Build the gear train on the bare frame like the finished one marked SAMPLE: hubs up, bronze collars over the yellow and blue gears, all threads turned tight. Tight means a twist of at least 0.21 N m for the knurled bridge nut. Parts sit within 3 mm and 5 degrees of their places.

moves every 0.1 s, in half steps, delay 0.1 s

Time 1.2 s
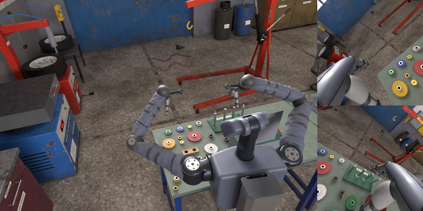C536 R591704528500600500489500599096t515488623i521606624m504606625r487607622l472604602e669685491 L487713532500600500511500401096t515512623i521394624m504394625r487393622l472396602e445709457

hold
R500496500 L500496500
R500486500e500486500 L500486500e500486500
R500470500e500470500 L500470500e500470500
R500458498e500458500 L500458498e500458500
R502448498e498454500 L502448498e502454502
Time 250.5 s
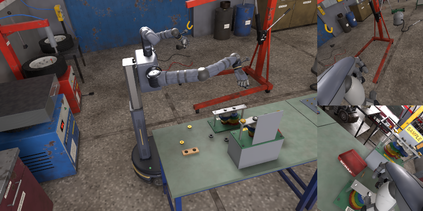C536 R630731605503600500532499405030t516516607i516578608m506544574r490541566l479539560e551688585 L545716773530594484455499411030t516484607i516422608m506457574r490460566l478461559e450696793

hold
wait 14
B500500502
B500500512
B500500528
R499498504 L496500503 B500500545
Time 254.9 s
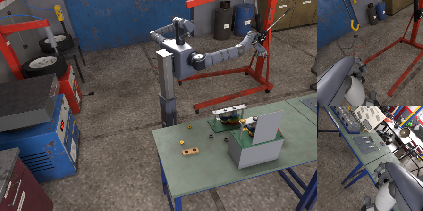C536 R704731720503600501566499425030t516516607i516578608m506544574r490541566l479539560e636688669 L561716842534594497493499400030t516484607i516422608m506457574r490460566l478461559e462696822

B570500503
B569500505
B567501506
B563500505
B559500504
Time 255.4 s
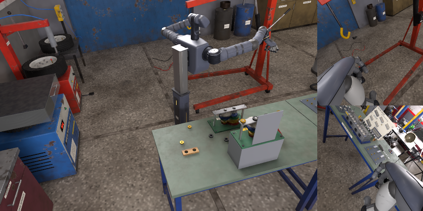C536 R736731742503600501567499426030t516516607i516578608m506544574r490541566l479539560e669688691 L590716862534594498495499400030t516484607i516422608m506457574r490460566l478461559e492696841

B555500504
B551500505
B545500503
B539500503
B532500503
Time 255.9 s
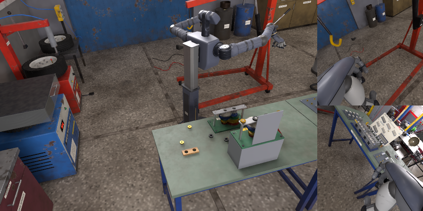C536 R759731759503600501568499427030t516516607i516578608m506544574r490541566l479539560e693688708 L612716878534594498496499400030t516484607i516422608m506457574r490460566l478461559e515696856

B526500502
B519500501
B512500501
L497498496 B505500500
B502500497
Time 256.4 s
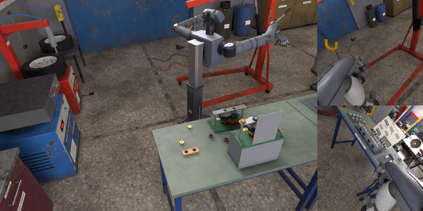C536 R768731767503600501569499427030t516516607i516578608m506544574r490541566l479539560e704688716 L620716884534594498497499400030t516484607i516422608m506457574r490460566l478461559e525696862

B501500492
B501500485
B501500480
R504502497 B502500475
B503500470
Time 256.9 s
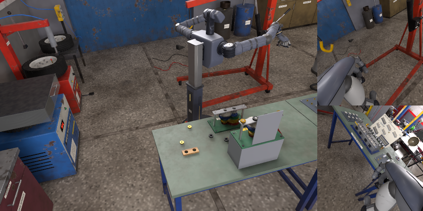C536 R769731759503600501565499424030t516516607i516578608m506544574r490541566l479539560e704688712 L627716882534594497493499400030t516484607i516422608m506457574r490460566l478461559e530696865

L502500498 B504500464
B504500459
R502500498 B505500455
B505500450
B506500446
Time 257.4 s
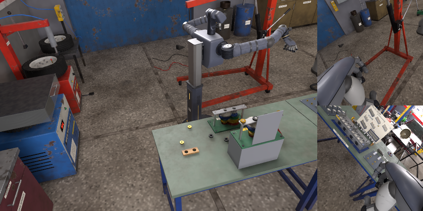C536 R773731731503600501553499416030t516516607i516578608m506544574r490541566l479539560e702688696 L651716875533594492478499402030t516484607i516422608m506457574r490460566l478461559e551696871

L502498498 B506500441
R500500498 B507500437
R500500498 B507500433
B507500430
B508500427
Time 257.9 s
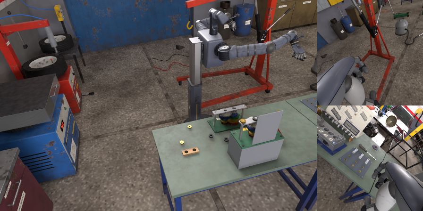C536 R770731688503600500532499405030t516516607i516578608m506544574r490541566l479539560e694688671 L685716856530594484456499410030t516484607i516422608m506457574r490460566l478461559e586696876

B508500424
R500500498 B508500421
B508499418
B509499417
R498500498 B509499416
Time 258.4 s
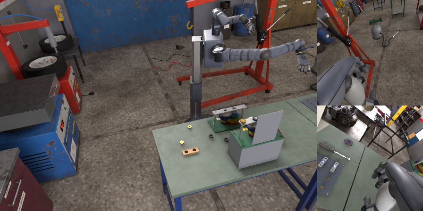C536 R753731636503600499503499400030t516516607i516578608m506544574r490541566l479539560e675688642 L720716822524594476432499427030t516484607i516422608m506457574r490460566l478461559e631696870

B509499415
B509499413
B509499413
B509499413
B509499414
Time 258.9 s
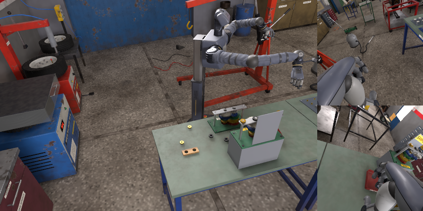C536 R717731587503600498471499404030t516516607i516578608m506544574r490541566l479539560e646688619 L746716774516594470412499453030t516484607i516422608m506457574r490460566l478461559e676696848

B509499415
B509499416
B509499417
B509499419
B508500422
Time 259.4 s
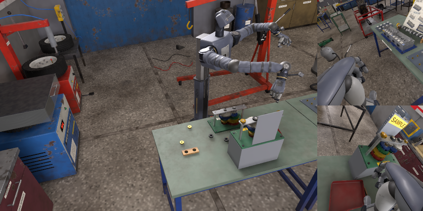C536 R669731553502600498443499418030t516516607i516578608m506544574r490541566l479539560e611688606 L755716722505594466401499483030t516484607i516422608m506457574r490460566l478461559e713696814

B508500425
B508500427
B507500430
B507500433
B507500437
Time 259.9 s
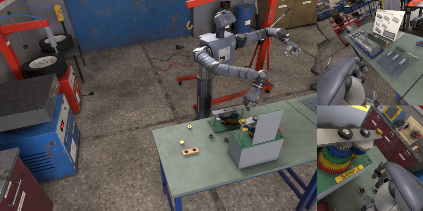C536 R620731538501600497422499437030t516516607i516578608m506544574r490541566l479539560e578688604 L749716676496594466401499510030t516484607i516422608m506457574r490460566l478461559e734696775

B506500441
B505500446
R502498502 B505500451
B505500456
L502500502 B505500460
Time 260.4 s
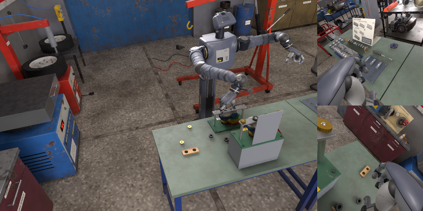C536 R582731535501600497411499454030t516516607i516578608m506544574r490541566l479539560e553688609 L736716644489594468405499531030t516484607i516422608m506457574r490460566l478461559e742696743

L502500502 B504500465
B503500471
B502500477
R502498502 B502500482
R504498501 L503500504 B501500487
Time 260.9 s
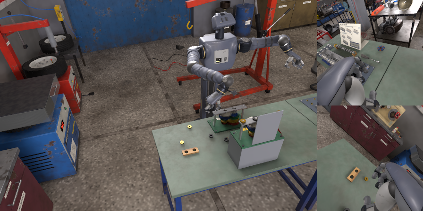C536 R561731537500600497406499465030t516516607i516578608m506544574r490541566l479539560e540688614 L727716627485594469409499541030t516484607i516422608m506457574r490460566l478461559e744696724

B501500493
hold
hold
hold
R501502506t500501500i500499500
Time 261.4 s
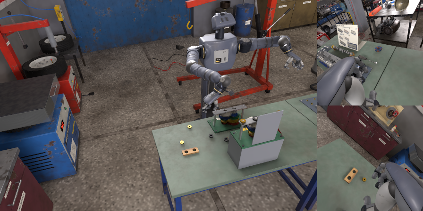C536 R558731537500600497406499466030t516516607i516578608m506544574r490541566l479539560e538688615 L725716625485594469410499543030t516484607i516422608m506457574r490460566l478461559e744696720

R504512509
R507542517500494498500
R510570522497488496500
R509586523495478495500
R509590523493470493500
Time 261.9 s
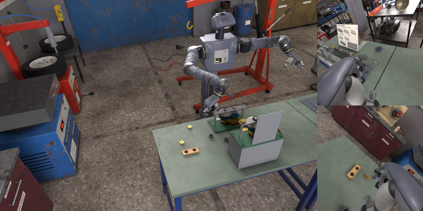C536 R561741541502600495408500460028t516517607i516577608m506544574r490541566l479539560e533691616 L726716625485594469410499543030t516484607i516422608m506457574r490460566l478461559e744696720

R506586521492466491500
R506578519492464491500
R505574517492464491500 L500500500
R505572517492464491500
R505572517492464491500
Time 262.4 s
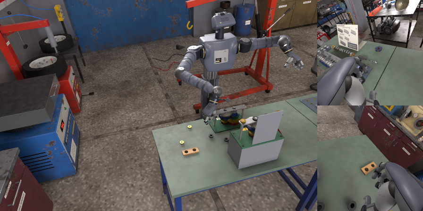C536 R563764546511599490426502433028t516517607i516577608m506544574r490541566l479539560e517702620 L725716625485594469410499543030t516484607i516422608m506457574r490460566l478461559e744696720

R505574517492464489500
R505580517492464489500
R505584517492466491500
R505586515493470493500
R507584513493478495500
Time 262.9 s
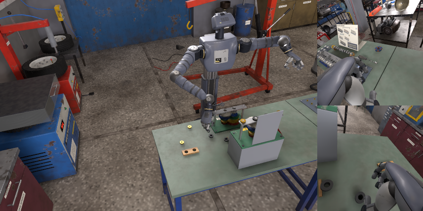C536 R565785551522597489452501412028t516517607i516577608m506544574r490541566l479539560e508711627 L725716625485594469410499543030t516484607i516422608m506457574r490460566l478461559e744696720

R503564507495488497500
R501540504
R500516502
R500506502
hold
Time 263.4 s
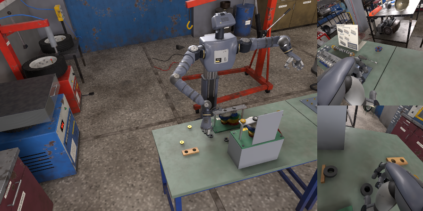C536 R566797552525596488459500409028t516517607i516577608m506544574r490541566l479539560e507718629 L725716625485594469410499543030t516484607i516422608m506457574r490460566l478461559e744696720

hold
R500506498
R500514498
R500520500502502500500
R500524500
R500522500500500500500
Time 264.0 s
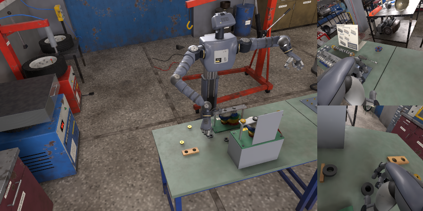C536 R566800552525596489458500409028t516517607i516577608m506544574r490541566l479539560e509720628 L725716625485594469410499543030t516484607i516422608m506457574r490460566l478461559e744696720

R500514500
R500506500
hold
hold
hold
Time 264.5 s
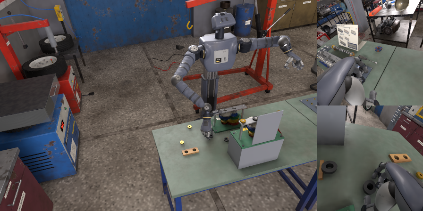C536 R566803552525596489458500409028t516517607i516577608m506544574r490541566l479539560e510721628 L725716625485594469410499543030t516484607i516422608m506457574r490460566l478461559e744696720

Rt501509500i500492500
Rt501513499i501488500
Ri501488500
Rt501505500i501498500
Rt500496499i501498498m500500499l500500499
Rt500499498i501495497m500500497r500500497l500500498
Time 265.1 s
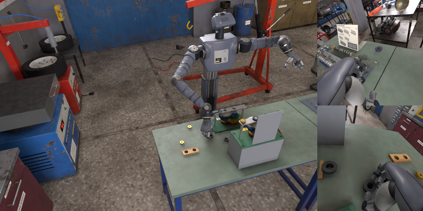C536 R566803552525596489458500409016t517525607i517570609m506544574r490541566l479539560e510721628 L725716625485594469410499543030t516484607i516422608m506457574r490460566l478461559e744696720

Rt500502497i501492496l501500497
Rt500505498m500500497r500500497
Rt501508498i501493498m500500497r500500497l501501497
Rt500507498i501492498m500500497r500500497
Rm500500497l500500498
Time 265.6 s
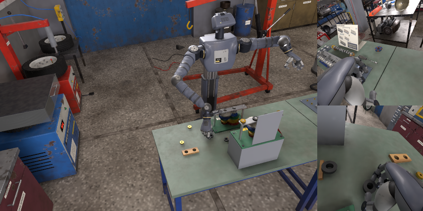C536 R566803552525596489458500409017t517524606i517568607m506544570r490541562l480539556e510721628 L725716625485594469410499543030t516484607i516422608m506457574r490460566l478461559e744696720

Rm500500497r500500497l500500498
hold
Rm500500497r500501497l500501498
hold
Rm500500497l500501498
Rm500501498r499501498
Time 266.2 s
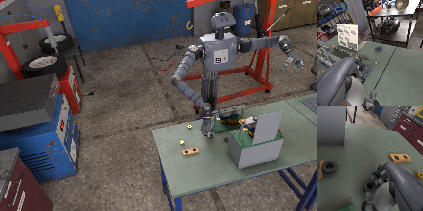C536 R566803552525596489458500409016t517524607i517568608m507544565r490541558l479540553e510721628 L725716625485594469410499543030t516484607i516422608m506457574r490460566l478461559e744696720

hold
hold
R500494500r500501499l500501499
R500484500
R502468502
R507452503
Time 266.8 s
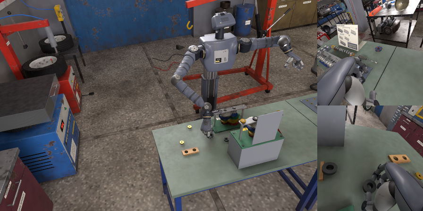C536 R566801552525596489458500409017t517524607i517568608m506545563r490543556l478542551e509721628 L725716625485594469410499543030t516484607i516422608m506457574r490460566l478461559e744696720

R517432505500504500500
R530416508500508500500
R541412512500512500500 L500500500
R551416519500514500500
R558420525500514500500e530466476
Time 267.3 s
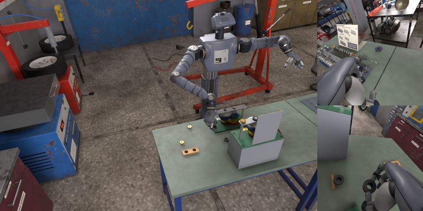C536 R573781554525596486452500412017t517524607i517568608m506545563r490543556l478542550e508713627 L725716625485594469410499543030t516484607i516422608m506457574r490460566l478461559e744696720

R561426533502514500500
R562432545502516500500
R560440556500516502500
R554448567500514502500
R547460576500512500500
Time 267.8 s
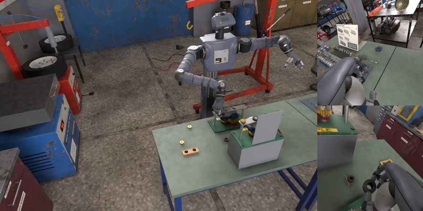C536 R589762566522596483440500420017t517524607i517568608m506545563r490543556l478542550e516706621 L725716625485594469410499543030t516484607i516422608m506457574r490460566l478461559e744696720

R538476578502510500500
R526492572502506500500
R513508548
R505518526500502500500
hold
